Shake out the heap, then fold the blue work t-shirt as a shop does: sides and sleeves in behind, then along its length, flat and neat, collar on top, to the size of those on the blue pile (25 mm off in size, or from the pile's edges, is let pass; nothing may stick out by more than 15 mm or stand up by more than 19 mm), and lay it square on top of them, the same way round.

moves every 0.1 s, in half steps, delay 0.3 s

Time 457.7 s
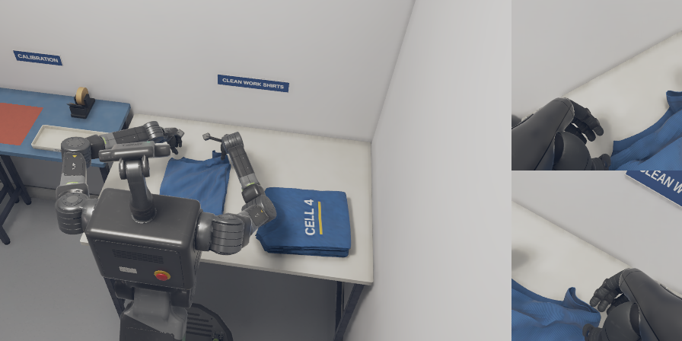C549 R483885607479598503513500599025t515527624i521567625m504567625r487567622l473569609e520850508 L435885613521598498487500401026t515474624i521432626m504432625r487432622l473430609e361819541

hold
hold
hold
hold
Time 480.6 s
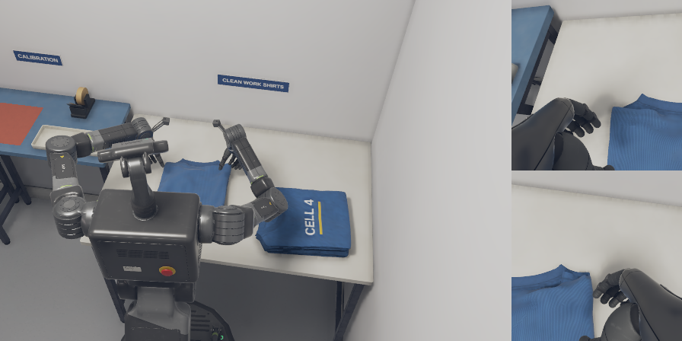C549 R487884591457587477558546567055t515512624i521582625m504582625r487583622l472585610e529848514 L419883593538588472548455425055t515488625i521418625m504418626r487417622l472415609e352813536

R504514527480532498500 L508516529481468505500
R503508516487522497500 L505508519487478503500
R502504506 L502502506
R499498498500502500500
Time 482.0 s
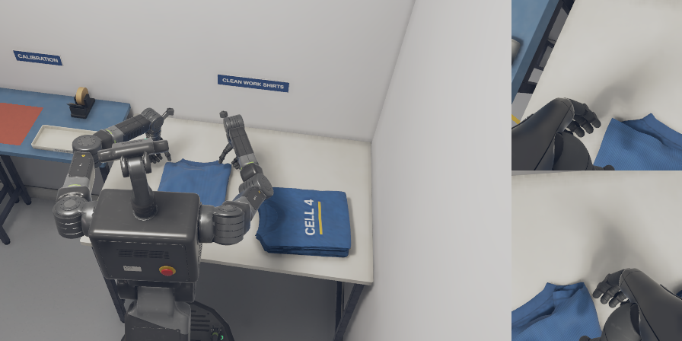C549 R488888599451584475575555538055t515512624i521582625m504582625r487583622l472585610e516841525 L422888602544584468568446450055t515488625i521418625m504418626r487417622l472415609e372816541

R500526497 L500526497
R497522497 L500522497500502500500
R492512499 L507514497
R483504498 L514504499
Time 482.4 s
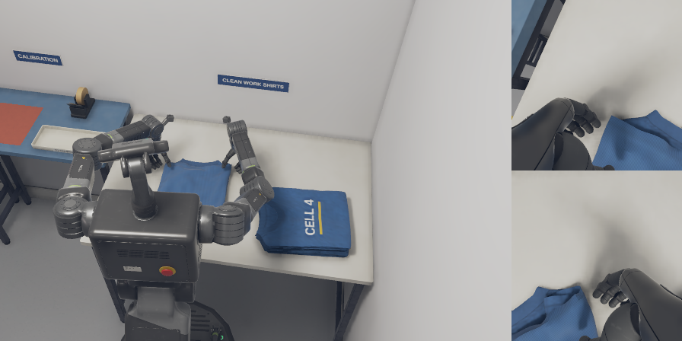C549 R491895598451584475575555538055t515512624i521582625m504582625r487583622l472585610e517844523 L421895599544584468568446451055t515488625i521418625m504418626r487417622l472415609e371819540

R479498499 L522498498
R477498498 L522498498
R477498498 L522498498
R476498499 L520498496
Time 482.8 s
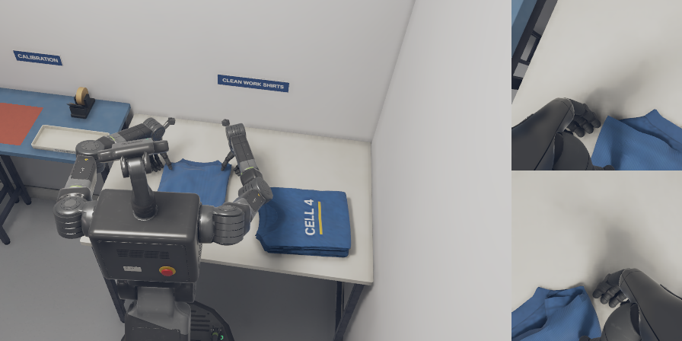C549 R491899598452584476575554538055t515512624i521582625m504582625r487583622l472585610e515845523 L422899599544584467567445450055t515488625i521418625m504418626r487417622l472415609e374821540

R476498499 L522498495
R476498499 L522498495
R476498499 L522498498
R477498498e489492506 L522498498
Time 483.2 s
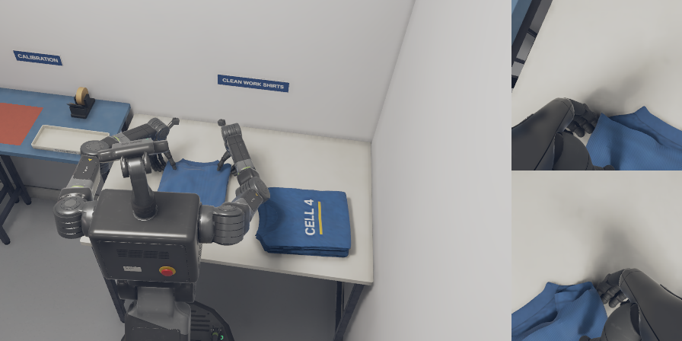C549 R486899598452584476575554538055t515512624i521582625m504582625r487583622l472585610e513845524 L427899599544584467567446450055t515488625i521418625m504418626r487417622l472415609e377822540

R477498498e491492508 L522500498
R479498499 L520500496
R486498499 L515500496
R493498498 L505498496
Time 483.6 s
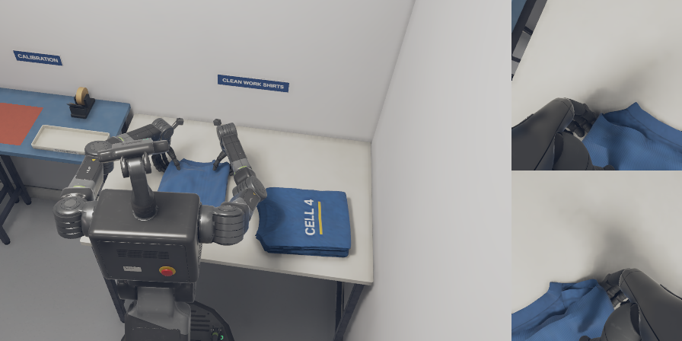C549 R482899599452584476575554538055t515512624i521582625m504582625r487583622l472585610e511845525 L431899599544584467567446450055t515488625i521418625m504418626r487417622l472415609e381822540

hold
Li500498500
hold
hold
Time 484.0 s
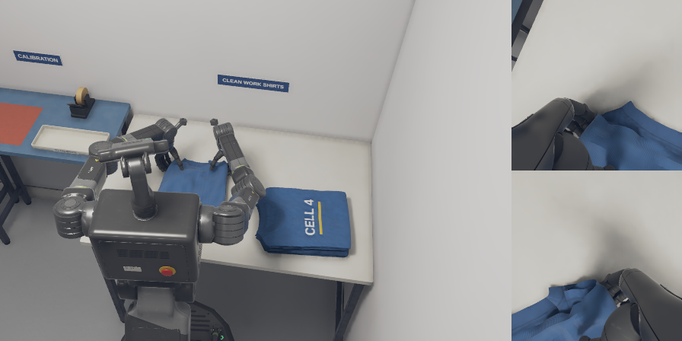C549 R479899599452584476575554538056t515512624i521582625m503582625r487583622l472585610e510844525 L434899599544584468567446450055t515488625i521418625m504418626r487417622l472415609e384822540

hold
R499498496
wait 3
Ri500500501
Rt500503500i500499500r500495500l500496500
R500500500502500496500t501508500i500496500m501498500r500494500l500494500
R502502499502500493500t501516499i500492500m501496500
R500502500504500492500t502525495i500487498m500493499r500497500l500497500
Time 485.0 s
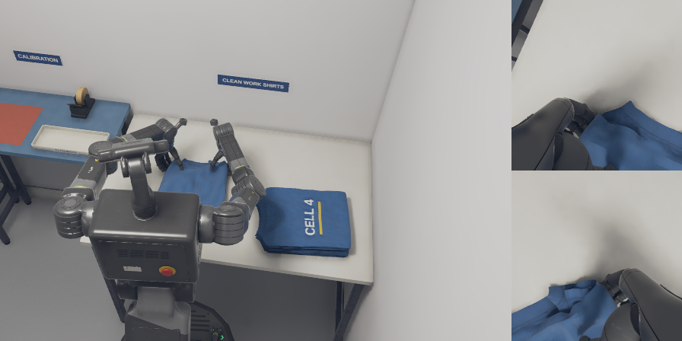C549 R479899598452584476575554538055t515512624i521582626m504582625r487583622l472585610e510844525 L434899599544584468567446450055t515488625i521418625m504418626r487417622l472415609e384822540

R502502499503500495500t501522495i500487498m500491499r500496500l500496500 Li500498501
R503502500503500495500t501512497m500492499r500493500l500493500
R503502500503500495500t500504500i500495500m500493500r500492500l500492500
R501500502504500492500t499497502i500498500r500493500l500493500 Li500497500
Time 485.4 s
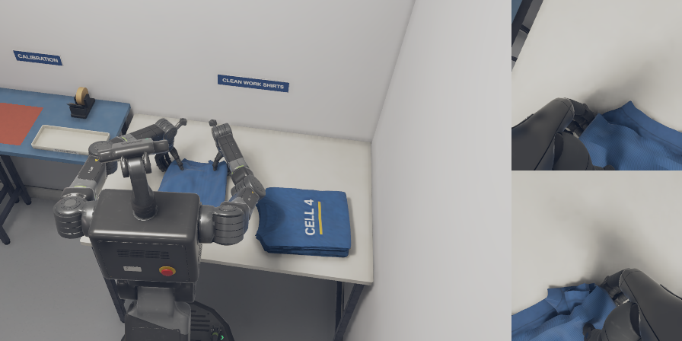C549 R479899599455586477577550539027t516532622i521571624m504577624r487577622l472578610e509844525 L434899599544584467567446450055t515488625i521418625m504418626r487417622l472415609e384822540

R500502500505500491500t499496502i500500501l500497500
R499500498507500487500t499492503i500503501m500501501r500501500l500501500
R497502497509500482500t499489502i500504501r500503500l500503500 Li500497499
R497500497511500481500t500489502i500504501m500502501r500504500l500503500 Li500496499
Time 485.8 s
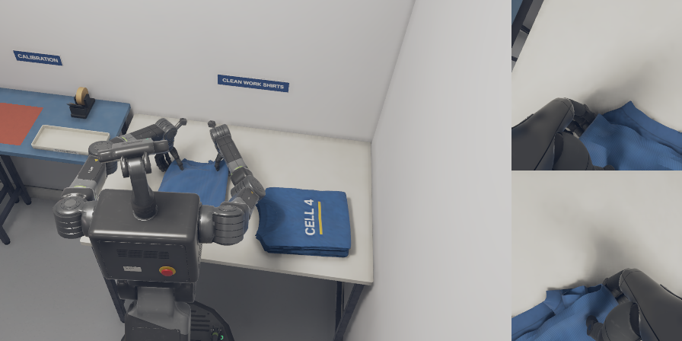C549 R480900599459589479579546540015t516537621i521565624m504569624r487568622l472569610e509845525 L434899599544584468567446450055t515488625i521418626m504418626r487417622l472415609e384822540

R497502497511500481500t500494501i500502500m500500501r500501500l500501500
R497502497511500481500m500499500
R496502495508500481500t500503500i500499500r500495500l500495500
R496502495508500481500t500507499i500497500m500499499r500494500
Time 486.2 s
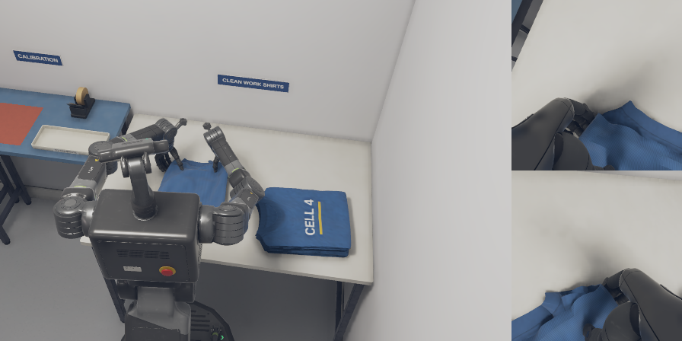C549 R480901599467593484583537542028t515527624i521569625m504570625r487570622l472572610e509846524 L434899599544584468567446450055t515488625i521418625m504418626r487417622l472415609e384822540

R497502497507500487500t501513497i500494499m500497499
Rt501518495i500491498m500495499l500497500
R502500499500500500500t502519494i499490498m500494499r500498500
R503498500498500504500m500495499r500498500l500497500
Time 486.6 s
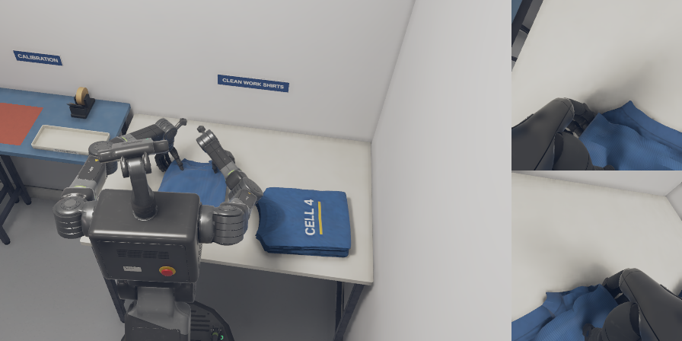C549 R480902599481598490587522544025t515528624i521568625m504569625r487566622l472568610e507847524 L434899599544584467567446450055t515488625i521417625m504418626r487417622l472415609e384822540

R504498502t501512496i500492498m500496499r500497500l500497500 Li500498501
R503500500498500504500t501509497i500493498r500497500
R503500500t501510497i500493498m500497500r500497500l500498500
R503500500498500504500r500497500l500498500
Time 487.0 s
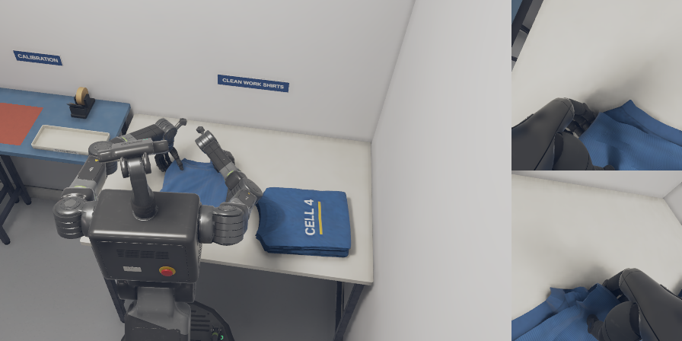C549 R480902599480598490587522544008t516540621i520562624m504563624r487563622l472565610e507847524 L434899599544584468567446450055t515488625i521417625m504418626r487417622l472415609e384822540

R503500500498500504500t501514495i500491497m500496499
R504500499498500504500r500498500l501498500
R504500499498500504500t502518492i499488496m500495498r500498499
R504500499498500504500t502518492
